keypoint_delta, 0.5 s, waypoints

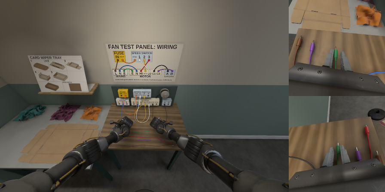R 232 765 443, 70 71 10, 15 0 -99, 21. L -276 765 451, -69 71 13, 19 0 98, 21. Base. Head 0 40. Camera 1642, 0 64 77, 100 0 0

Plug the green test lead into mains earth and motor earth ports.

R500511501501500499500500499 L501512500499499499499499499 B499500500
